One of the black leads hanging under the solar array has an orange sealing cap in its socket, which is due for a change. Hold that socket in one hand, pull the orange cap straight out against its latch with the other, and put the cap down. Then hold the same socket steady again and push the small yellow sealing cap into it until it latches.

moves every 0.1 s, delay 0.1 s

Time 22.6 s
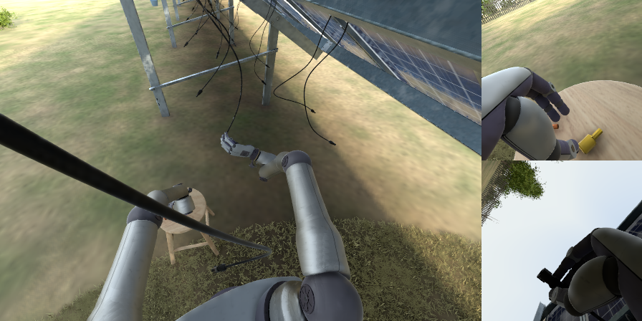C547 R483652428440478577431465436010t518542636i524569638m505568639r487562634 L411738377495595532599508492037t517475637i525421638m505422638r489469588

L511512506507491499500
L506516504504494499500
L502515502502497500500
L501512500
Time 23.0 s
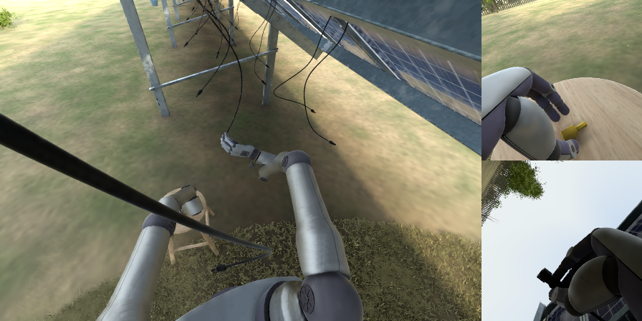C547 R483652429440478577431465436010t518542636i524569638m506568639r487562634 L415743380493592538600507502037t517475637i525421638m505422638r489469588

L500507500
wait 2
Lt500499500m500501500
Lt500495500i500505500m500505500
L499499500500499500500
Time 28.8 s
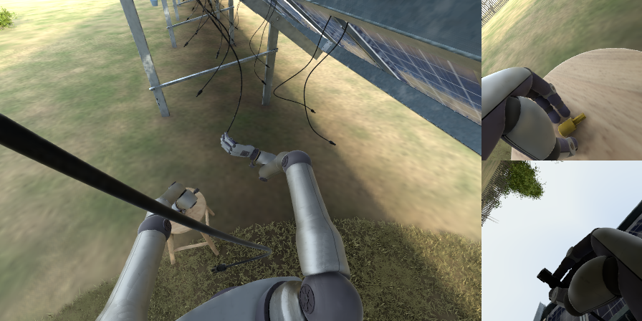C547 R483652428440478577431465436010t518542636i524569638m505568639r487562634 L415746378500600500592500460026t517470637i524427638m506426637r489470588

Lt500496500i499505500m500504500
Lt500496500i499505500m500504500
Lt500496500i499505500m500504500
Lt500496500i499506500m500504500
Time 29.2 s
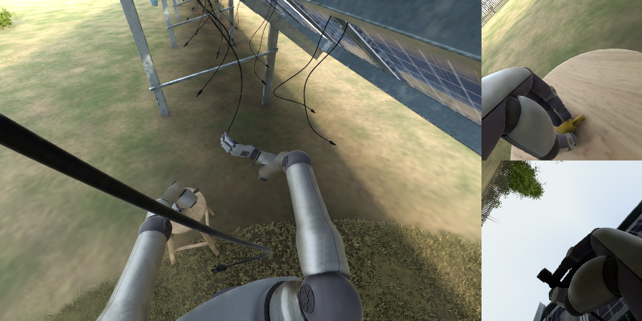C547 R483652429440478577431465436010t518542636i524569638m505568639r487562634 L415746378500600500592500460017t517465637i524433638m506432637r489470588

Lt500501500i500501500m500504501
Lm500504500
Lt500497499i500504499m500500499
Lt501490498i499507499m500501499r500500498
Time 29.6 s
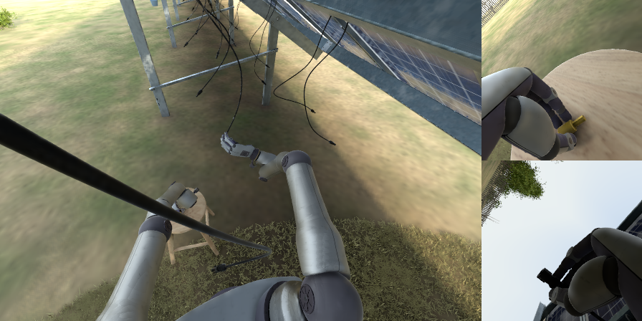C547 R483652429440478577431465436010t518542636i524569638m505568639r487562634 L415746378500600500592500460015t517466637i524434638m506435638r489470588

Lt501484496i499509498m500504498r500502495
Lt502482495i499510497m500507497
L500499500i499510496r500501495
L501488500501500501500i499511496m500507497r500501495
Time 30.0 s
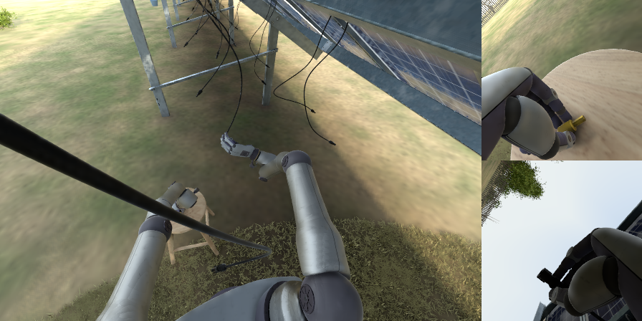C547 R483652429440478577431465436010t518542636i524569638m506568639r487562634 L415746378500600500592500460012t516463637i524435639m505435637r489471583

L503475502503500502500r500501495
L511463508509500505500r500501495
L520460513515500508500r500501495
L527461518521501509500r500501495
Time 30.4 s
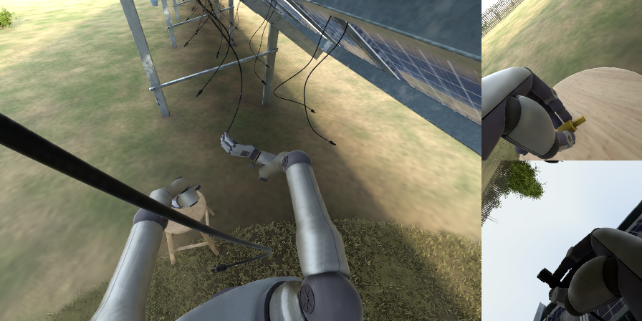C547 R483652428440478577431465436010t518542636i524569638m505568639r487562634 L418734381495599510592508461012t516463637i524436639m505435637r489472577

L529466520524503508500r500500495
L530468521526506506500
L530468522526509503500
L528468523525511499500r500499498
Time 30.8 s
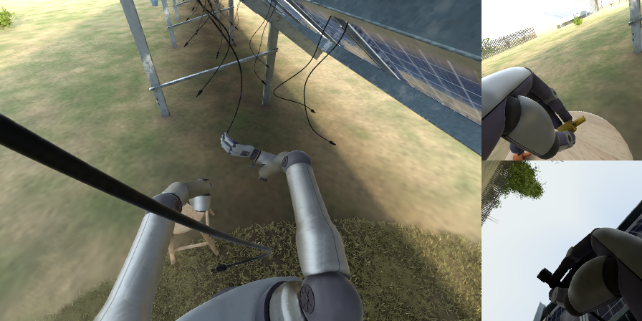C547 R483652429440478577431465436010t518542636i524569638m505568639r487562634 L431717392489587549586533461012t516463637i524436639m506435637r489473572

L528468524524514496500
L527469523522516493500
L526469523519518491500
L525468525516520489500
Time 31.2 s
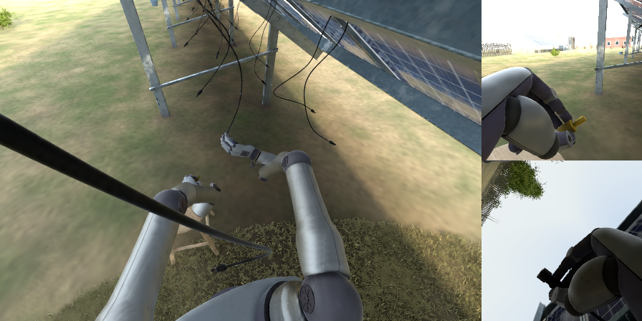C547 R483652428440478577431465436010t518542636i524569638m505568639r487562634 L444702403511567574580539454012t516463637i524436638m505435637r489472571

L524469525513521488500
L523470525510521487500
L522470525507521486500
L520472524503520487500
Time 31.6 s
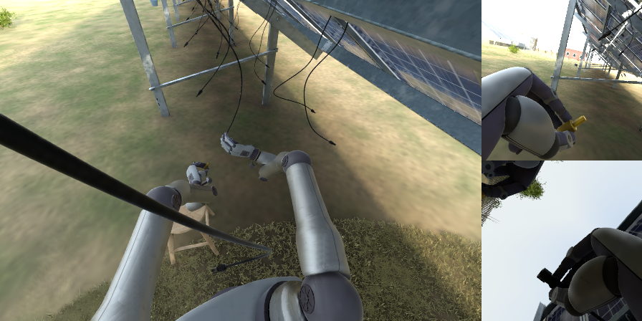C547 R483652429440478577431465436010t518542636i524569638m506568639r487562634 L457689414545550574569532435012t516463637i524436638m505435637r489472571

L518474522501518488500
L517475519499515490500
L516477516498512492500
L516478514499509495500
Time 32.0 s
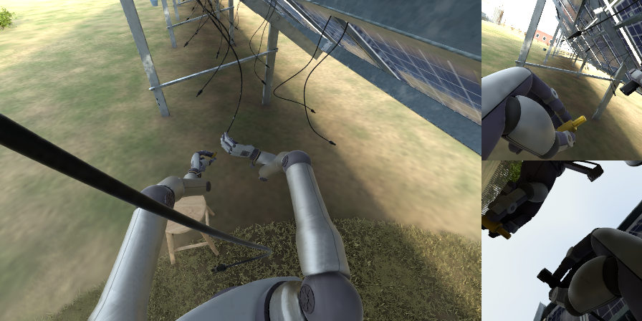C547 R483652428440478577431465436010t518542636i524569638m505568639r487562634 L466678422568542560557522421012t516463637i524436638m506435637r489472571

L513482511499506497500
L512484508
L509487505500501499500
L505493502
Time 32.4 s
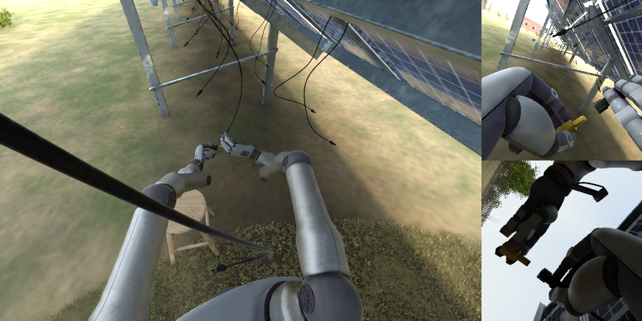C547 R483652429440478577431465436010t518542636i524569638m506568639r487562634 L472671425573541555553519417012t516464637i524436639m505435637r489472571

L501498501
hold
hold
L500497499497498499500
L500495497494496498500
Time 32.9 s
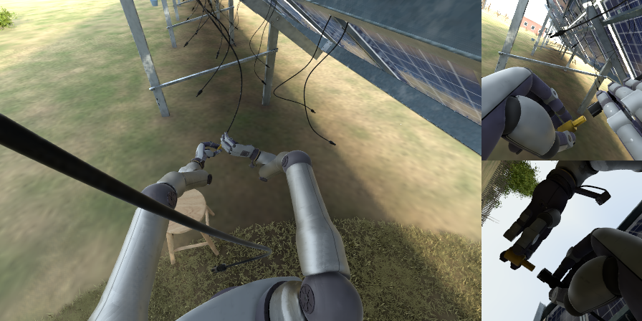C547 R483652429440478577431465436010t518542636i524569638m505568639r487562634 L472670425573541556553519417012t516464637i524435639m506435637r489472571

L501493498
L501496499
L501498500
hold
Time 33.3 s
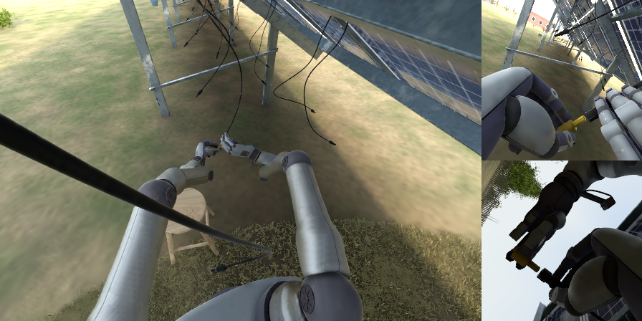C547 R483652428440478577431465436010t518542636i524569638m505568639r487562634 L472668425571542556556514418012t516464637i524435639m505435637r489472571

hold
hold
L501500500499500501500
L501499500498500501500
L501497501
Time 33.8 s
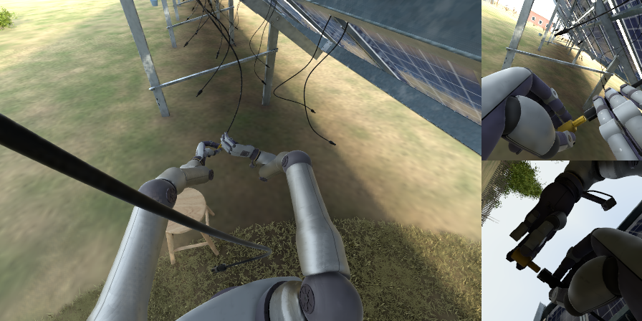C547 R483652428440478577431465436010t518542636i524569638m506568639r487562634 L472668425571543555556514418012t516464637i524435639m506435637r489472571

L501497501
hold
L501498500
L501497500
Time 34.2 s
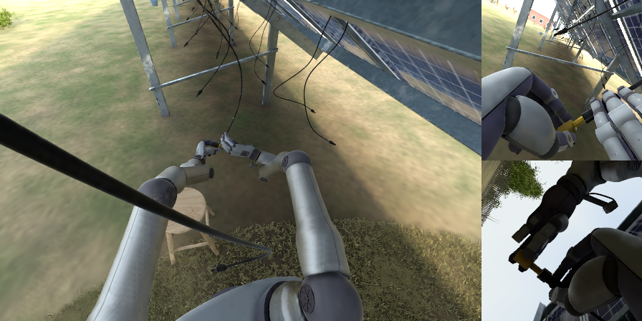C547 R483652429440478577431465436010t518542636i524569638m505568639r487562634 L473667425571544555556513418012t516464637i524435639m505435637r489472571

L502497500
L501498500
hold
hold
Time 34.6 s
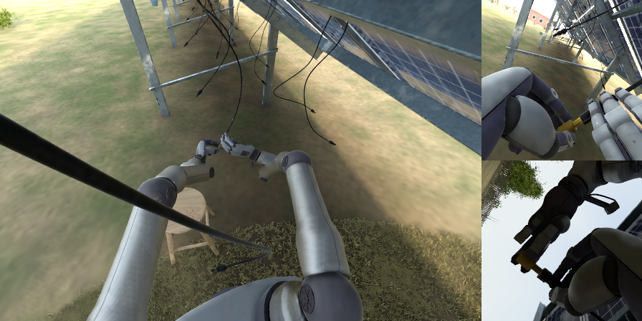C547 R483652429440478577431465436010t518542636i524569638m505568639r487562634 L473666425571544555556513418012t516464637i524435639m506435637r489472571

hold
L501498501
L502497501
Rt503532485i498478492 L502496501
Rt504536482i498476490m500486494 L502495501
Rt505540479i498474489m500485493 L502495501
